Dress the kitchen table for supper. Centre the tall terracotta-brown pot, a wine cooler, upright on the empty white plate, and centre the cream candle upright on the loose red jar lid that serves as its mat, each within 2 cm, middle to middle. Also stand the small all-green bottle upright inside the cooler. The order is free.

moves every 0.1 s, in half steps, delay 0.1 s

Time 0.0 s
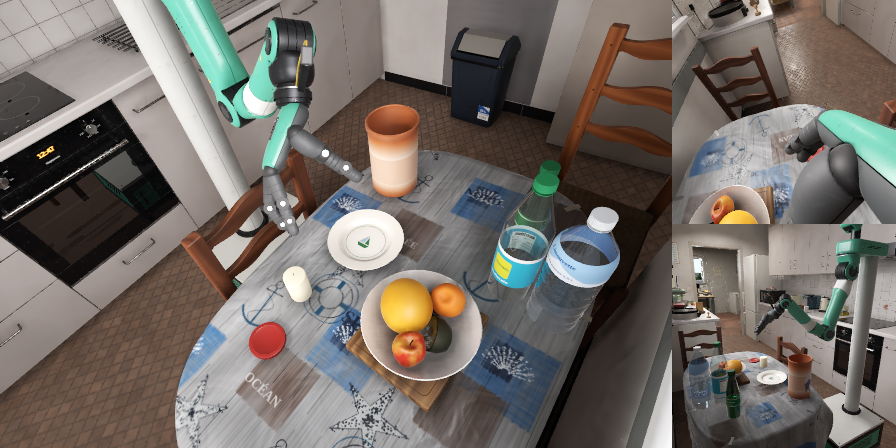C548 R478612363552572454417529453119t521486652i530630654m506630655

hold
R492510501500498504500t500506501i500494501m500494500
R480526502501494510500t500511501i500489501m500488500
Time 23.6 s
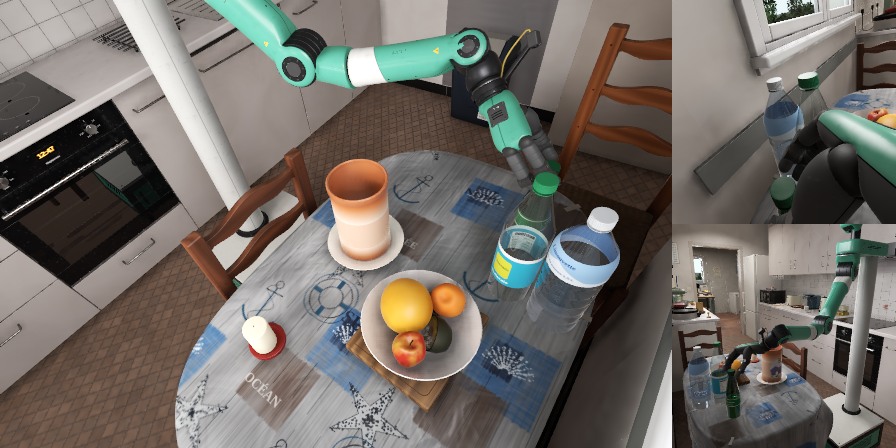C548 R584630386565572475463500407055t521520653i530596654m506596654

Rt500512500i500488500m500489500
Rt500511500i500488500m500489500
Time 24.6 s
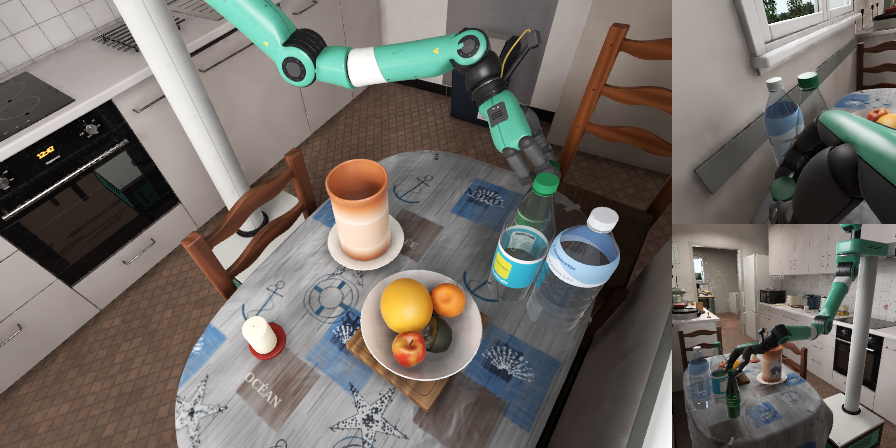C548 R584630386565572475463500407024t521536653i530580655m506580654

R500462500
R500444500t504524493
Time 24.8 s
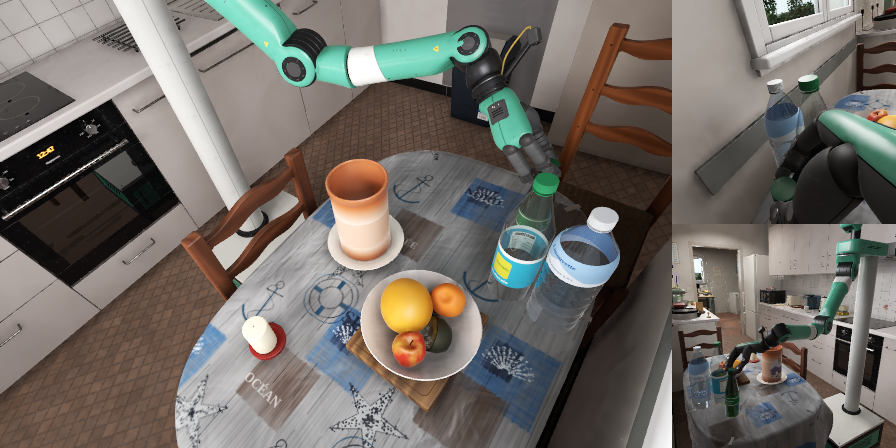C548 R584627386565572475463500407023t520536653i530580654m505580654

R500432500
R494420501
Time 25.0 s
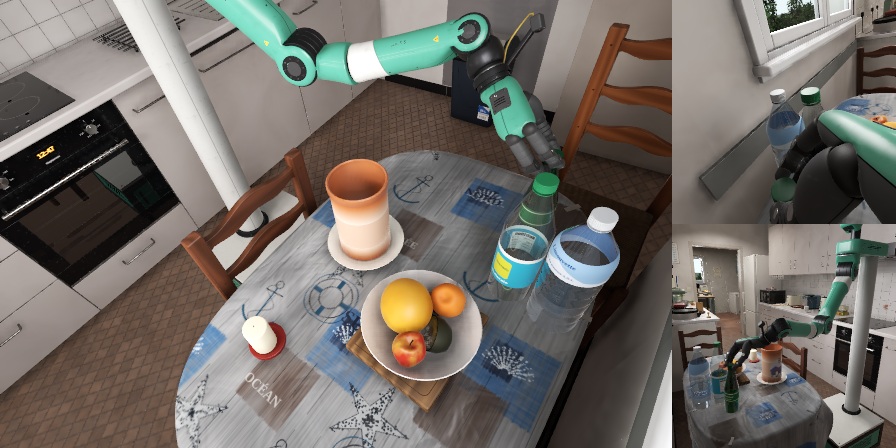C548 R584621386565572475463500407023t520536653i530579654m505579654

R488412501
R476408501500502500500
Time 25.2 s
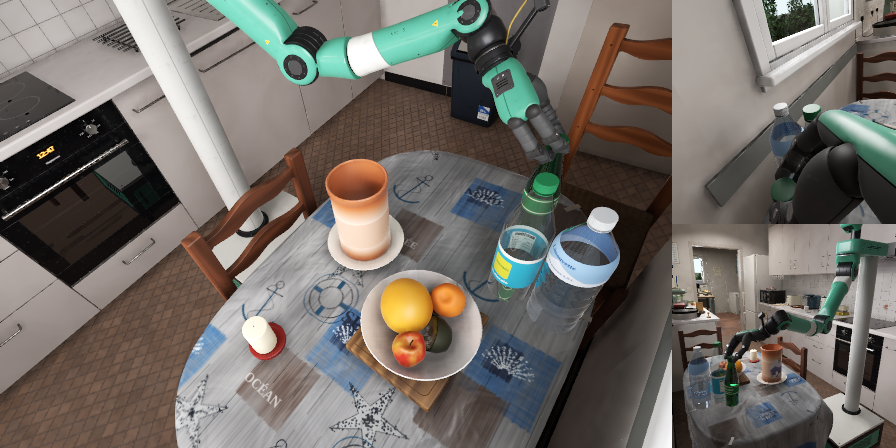C548 R583612386565572475463500407023t521535653i530579654m505579654

R462406503500504500500
R444414507500504500500
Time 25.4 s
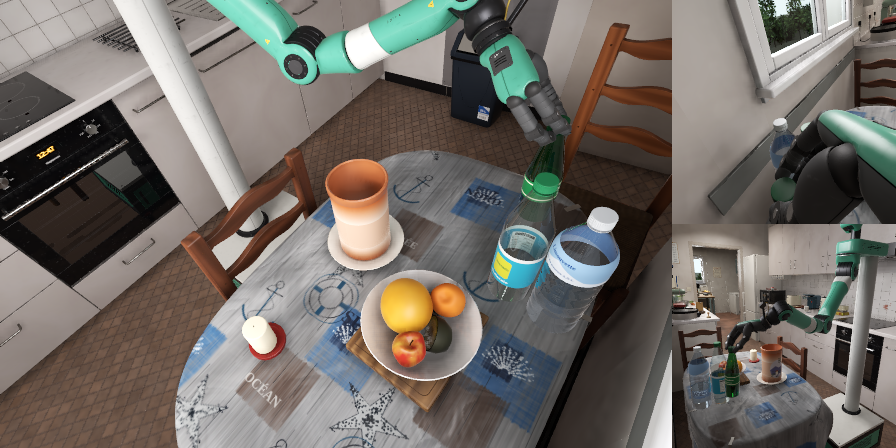C548 R580602387564572474462500407023t521535653i530579654m505579654

R431422509500504500500
R420438508500506502500
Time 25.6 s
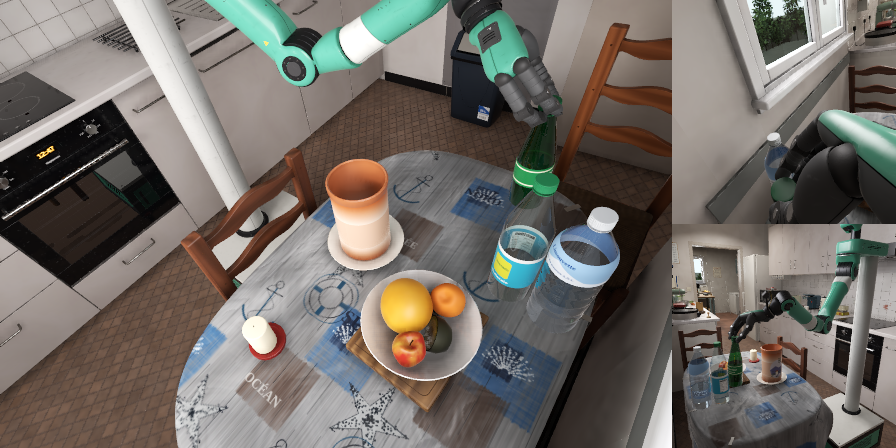C548 R574592388564572473461500408023t521535653i530579654m505579654

R412448509500508502500
R406458510500508500500
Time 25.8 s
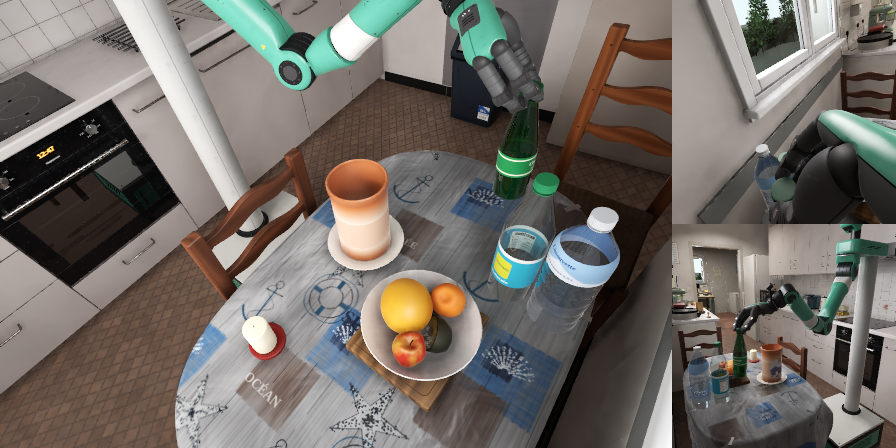C548 R564586389563572472459500409023t521535653i530579654m505579654

R403464510498508500500
R403468510500508502500
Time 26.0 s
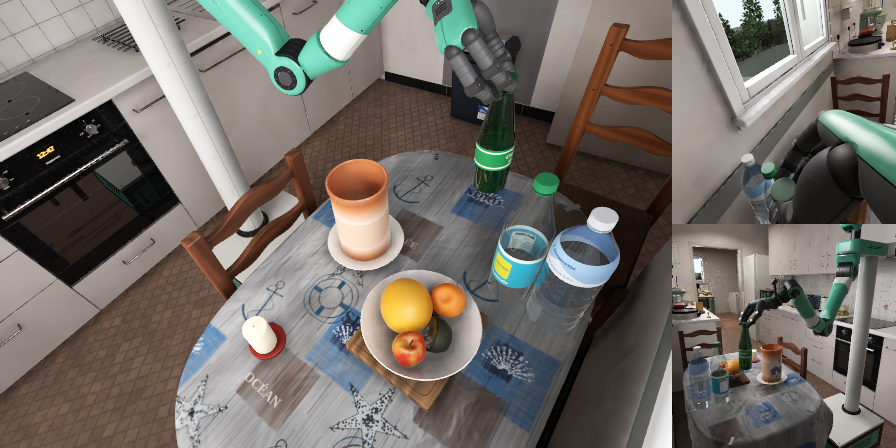C548 R554581390563572470456500410023t521535653i530579654m505579654

R403468510500508502500
R402466508500508502500
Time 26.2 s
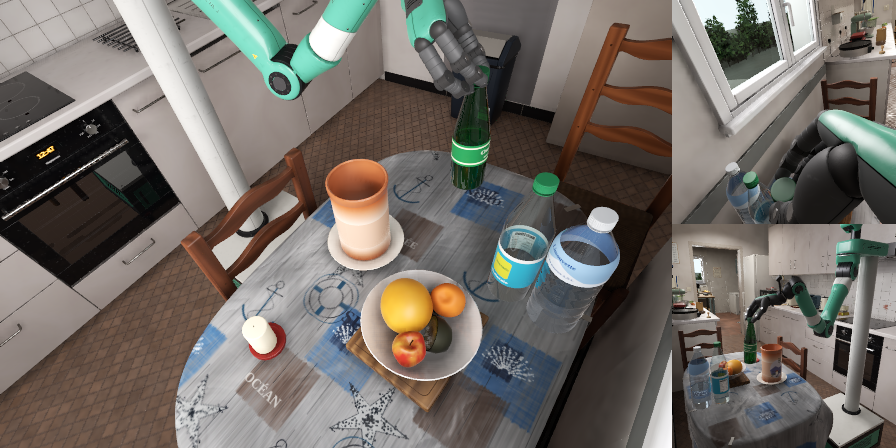C548 R543578391562572468454500411023t521535653i530579654m505579654

R401466510500508502500m501494498
R401468510500508502500
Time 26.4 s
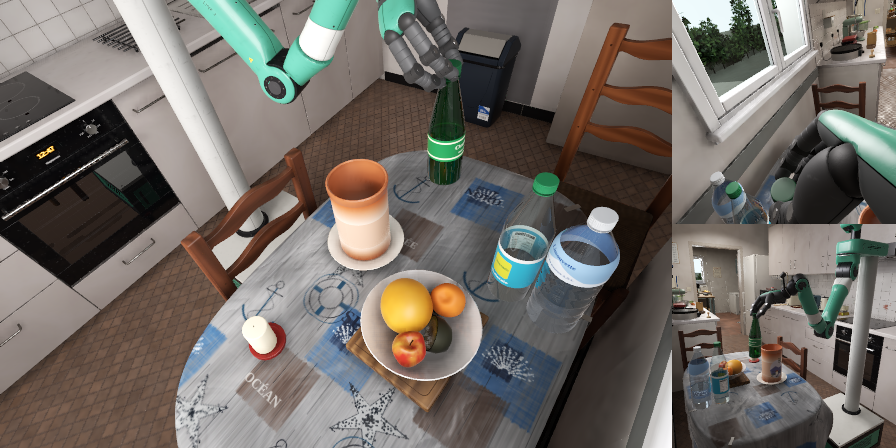C548 R532574392561572466452500413023t521535653i530579654m505579654

R403468510500508500500
R403468510500508500500
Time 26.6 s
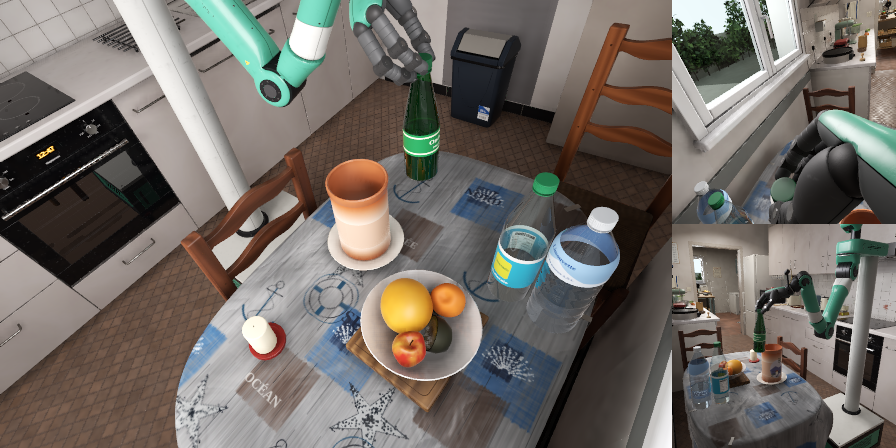C548 R521570393560572465449500414023t521535653i530579654m505579654

R404470510500508502500
R408480507500508502500
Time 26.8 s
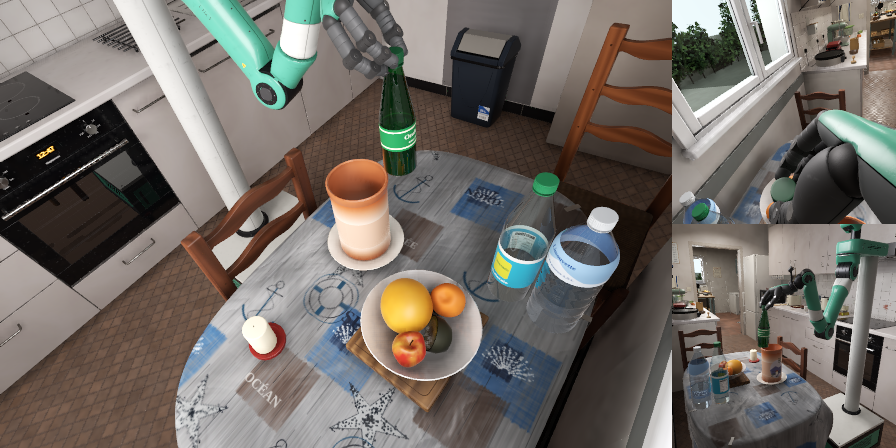C548 R510567394560571463447500415023t521535653i530579654m505579654

R416488508500508502500
R430502507500506502500
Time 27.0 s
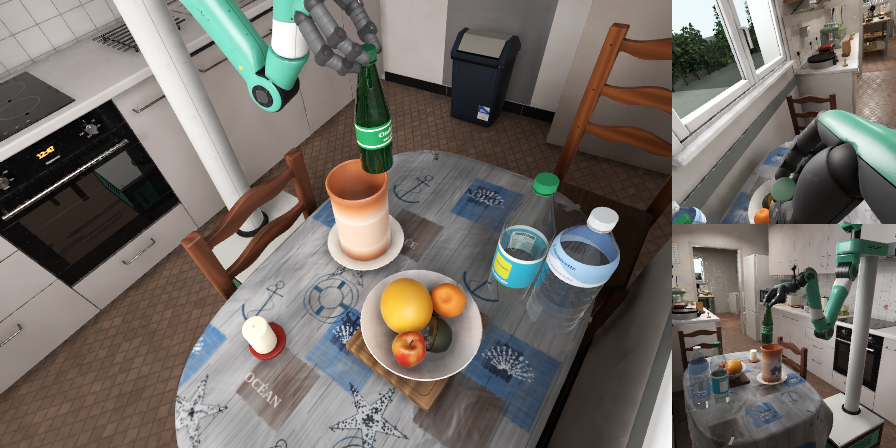C548 R500565395558571462445500417023t521535653i530579655m505579654

R446516505500504502500
R468522502
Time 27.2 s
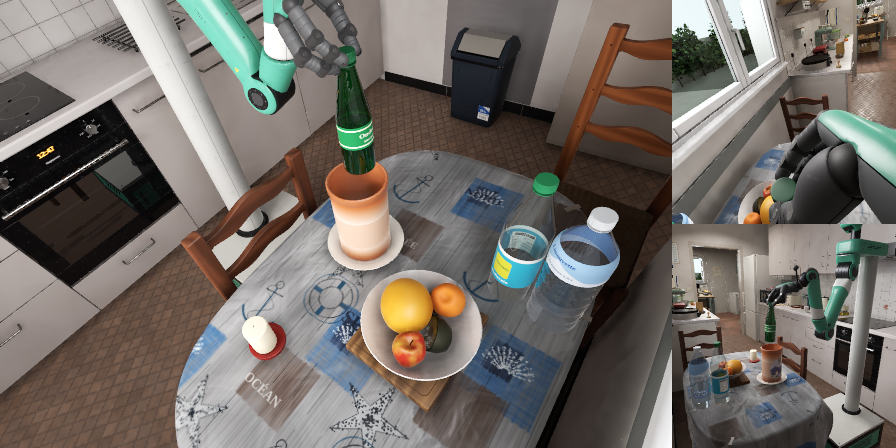C548 R493566396558572461444500417023t521535653i530579655m505579654

R484524500
R494516501500502500500
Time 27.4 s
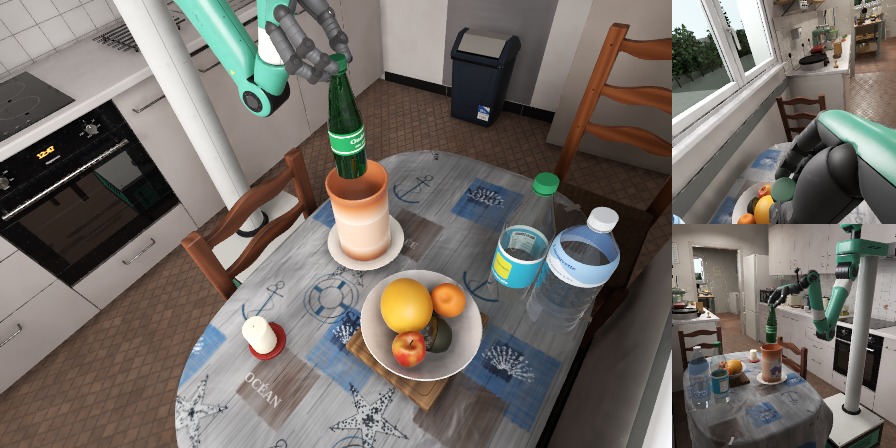C548 R490568396557572460443500418023t521535653i530579655m505579654

R500504500500502500500
hold
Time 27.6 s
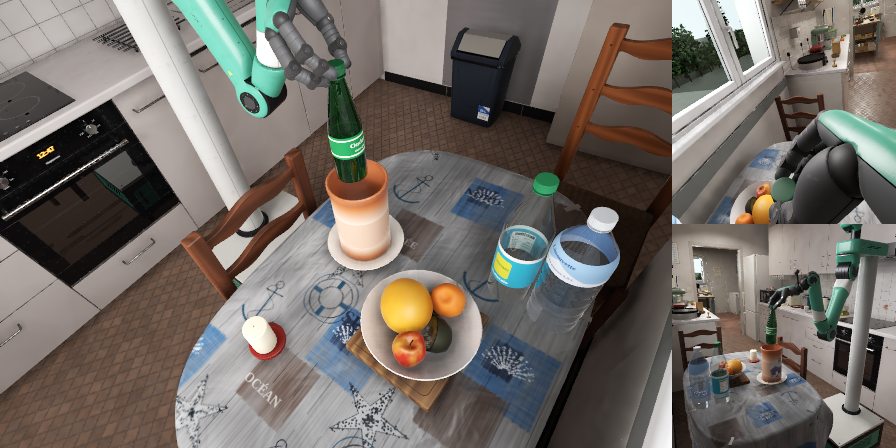C548 R490570396557572460442500418023t521535653i530579654m505579654

R500498500
R498500500
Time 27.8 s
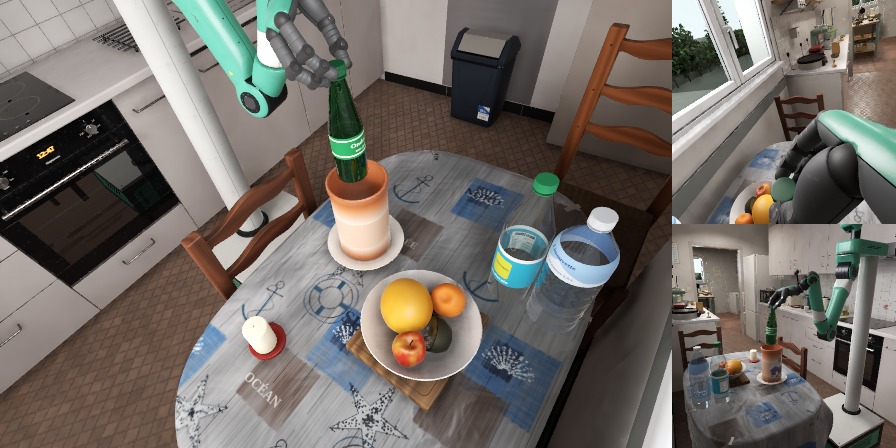C548 R490570396557572460442500418023t521535653i530579654m505579654

R500520500
R500544500
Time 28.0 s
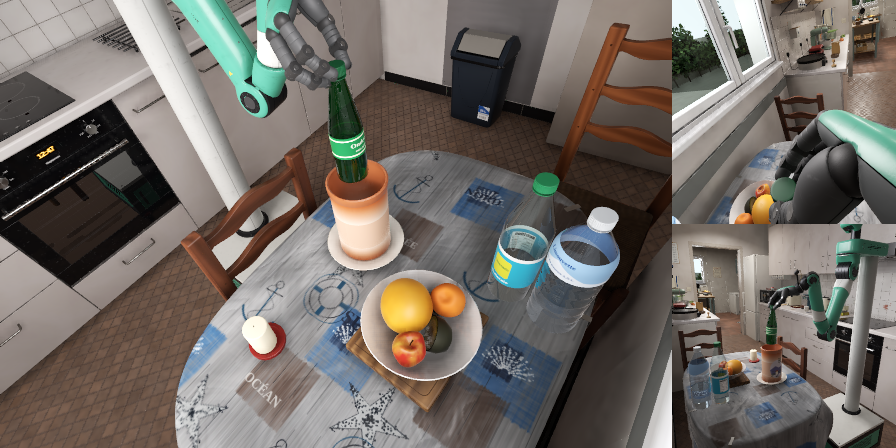C548 R490571396557572460442500418023t521535653i530579655m505579654

R502568502500502500500
R502584502
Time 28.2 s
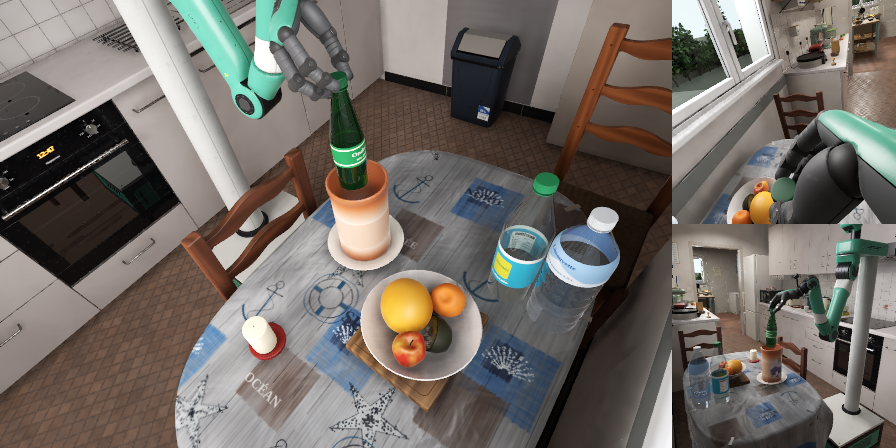C548 R490577396557572460442500418023t521535653i530579655m505579654

R502594500502502502500
R502598500
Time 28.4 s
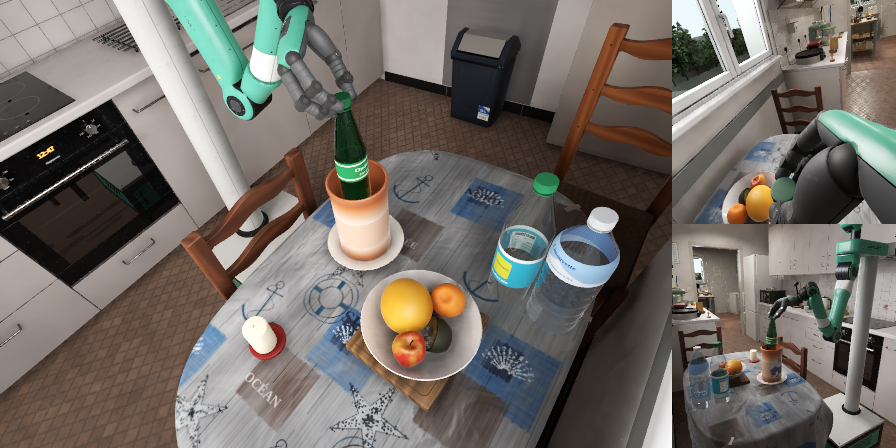C548 R491587396556572460442500419023t521535653i530579655m505579654

R502600500
R500598502
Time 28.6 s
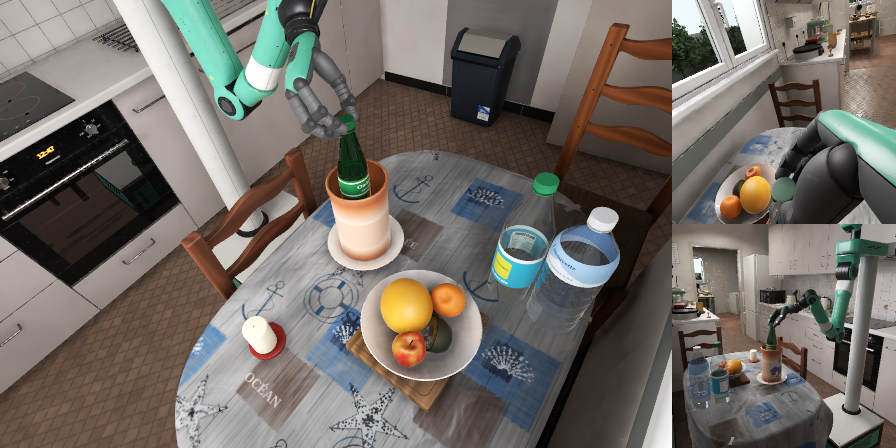C548 R491599396555573460441500419023t521535653i530579655m505579654

R502592500500502500500
R502586500502502500500
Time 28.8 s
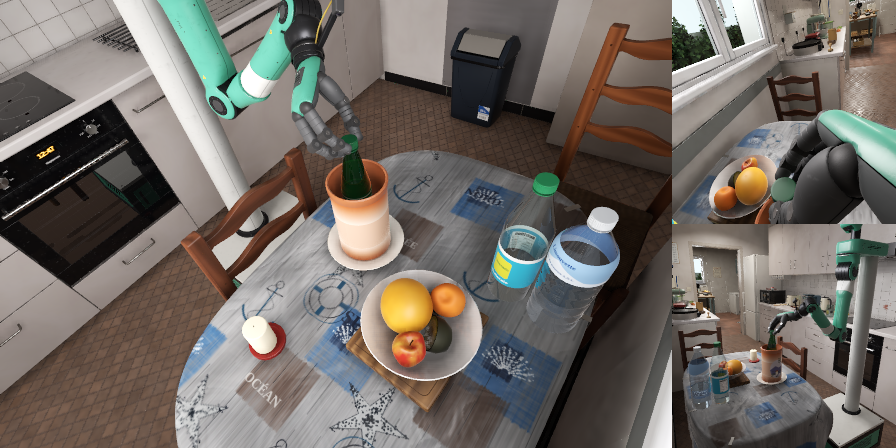C548 R491610396555573460441500419023t521536653i530579654m505579654

R500568502
R500548502
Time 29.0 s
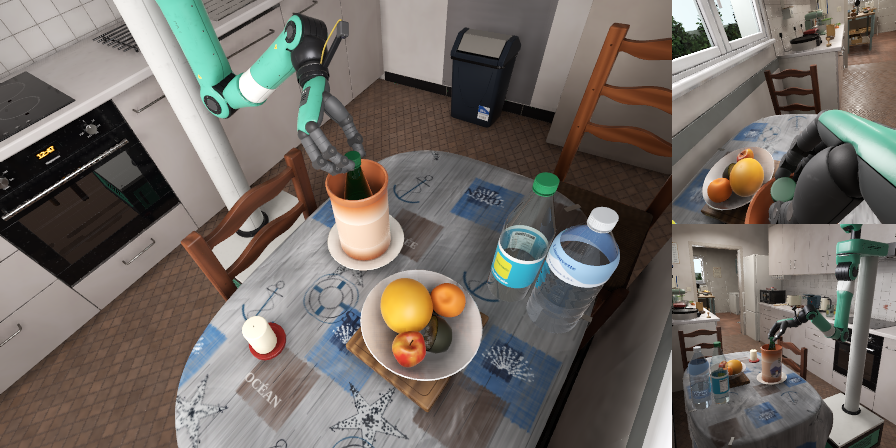C548 R492619396555573460440501420023t521536653i530579655m505579654

R500532500
R500522500
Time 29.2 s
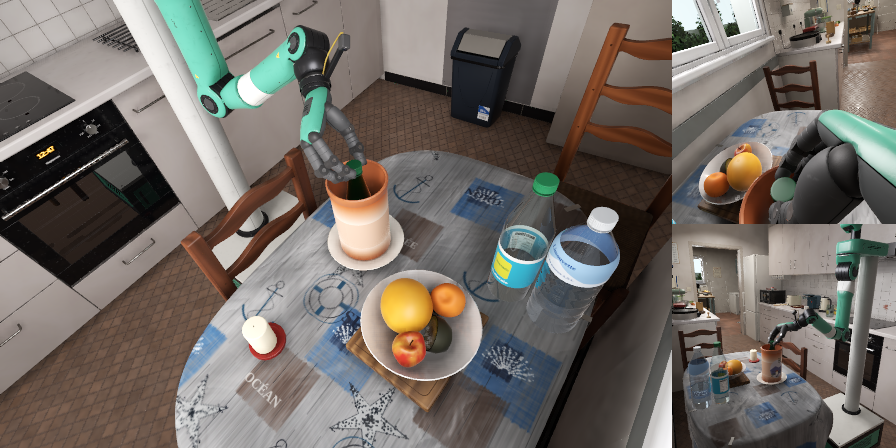C548 R492624396555573460440501420023t521536653i530579655m505579654

R498510500
hold
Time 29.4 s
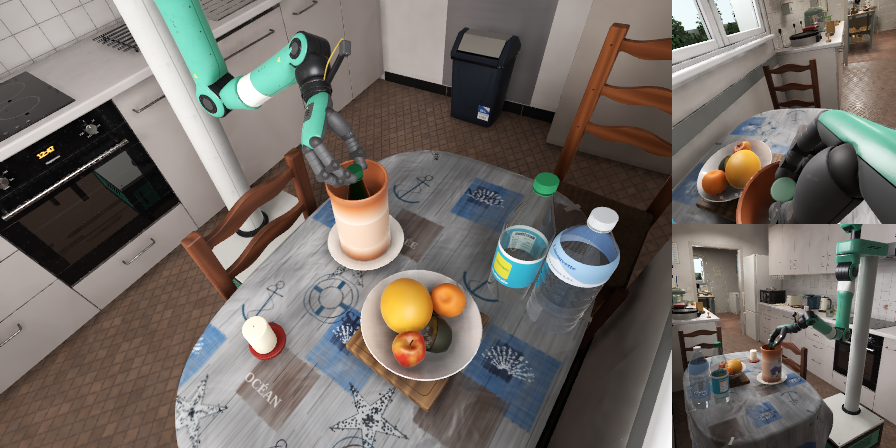C548 R492626396555573460440501420023t521536653i530579654m506579654

hold
hold
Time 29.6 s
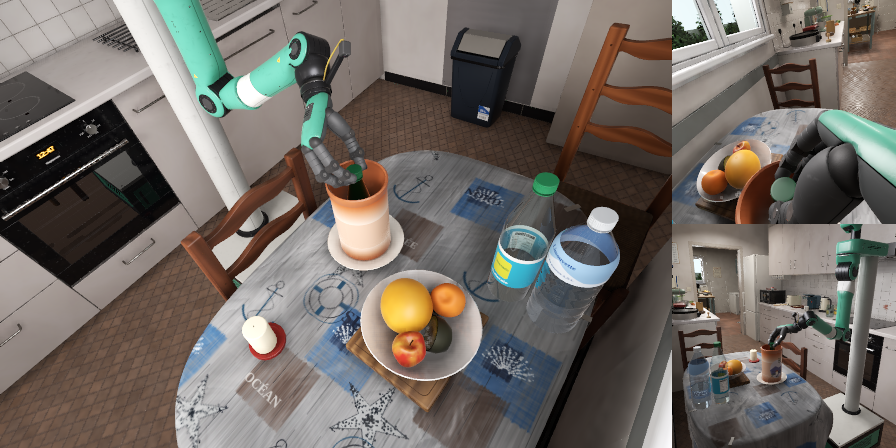C548 R491626396555573460440501420023t521536653i530579655m506579654

Rt502513497i500491498m500497499
R502498500t500499500i500499500m500499500
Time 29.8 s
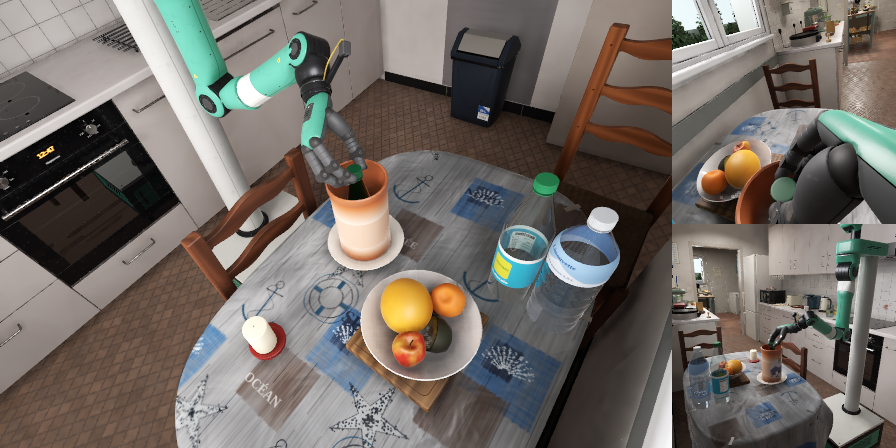C548 R491626396555573460440501420023t521536653i530579655m506579654

Ri500501500m500501500
R500496500t500499500i500501500m500502500
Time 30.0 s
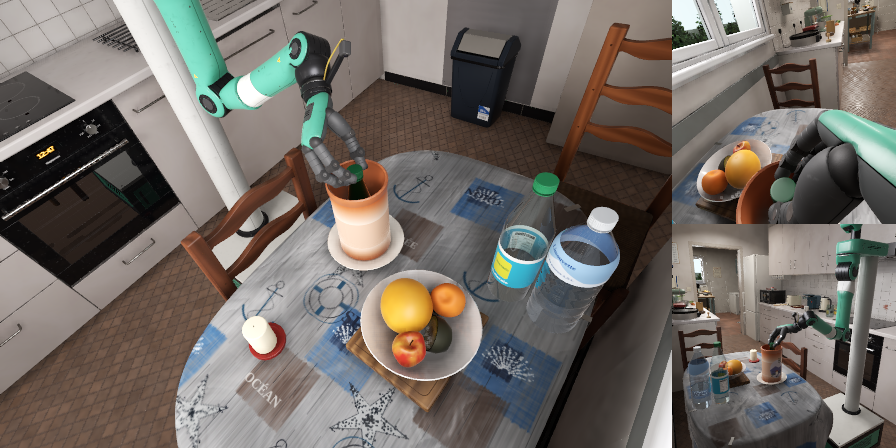C548 R492626396555573460440501420026t521533653i530580655m505579654

R495478505t500499500i500502500m500503500
R489456507t500498500i500502500m500503500
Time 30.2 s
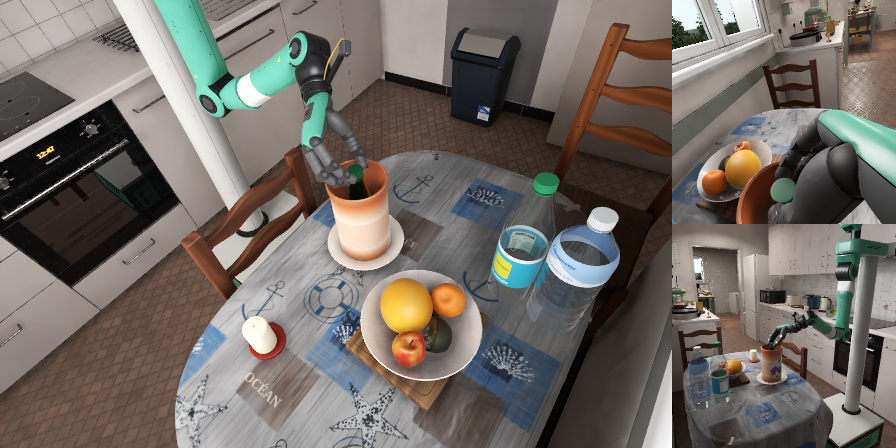C548 R492625396555574460440501420028t521533653i530581655m505581654

R481434512t501492500i500509500m500508500
R476420517t501488500i500513500m500513500
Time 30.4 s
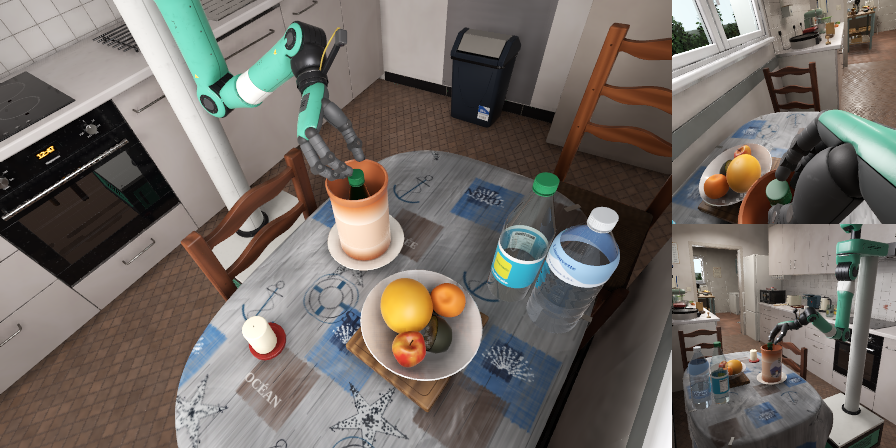C548 R490619397555573460440501420031t521532653i530583655m505583654

R472414522t501487500i500514500m500513500
R470416522t500492500
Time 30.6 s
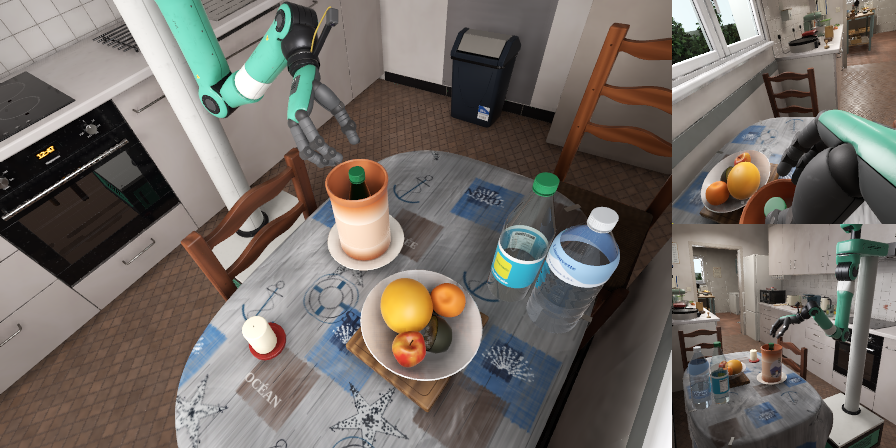C548 R487610400555573460440501420048t521523653i530592655m505592654

R474434519
R483454512500500502500m501502500
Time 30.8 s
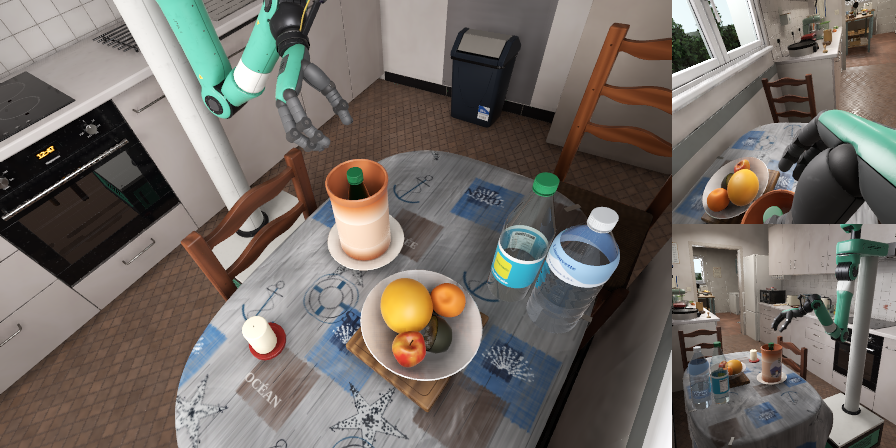C548 R484601402555573460440501420059t521518653i530598655m505597654

R493478505
R498494502
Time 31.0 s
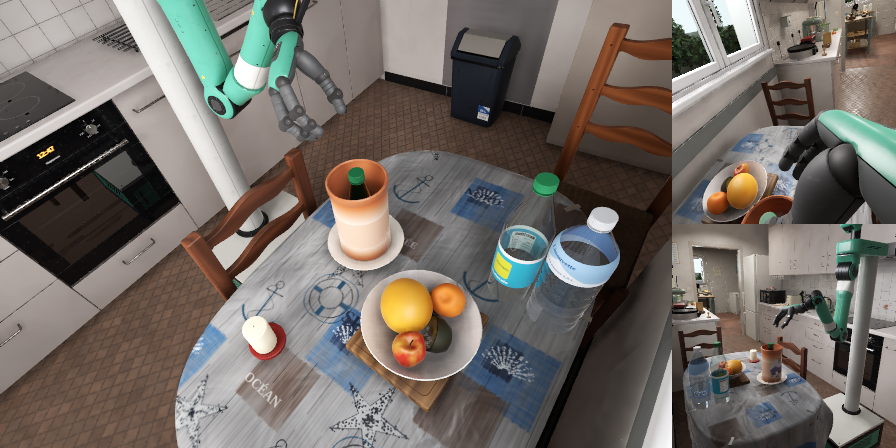C548 R482597403555574460440501420060t521518653i530598655m506598654

hold
hold
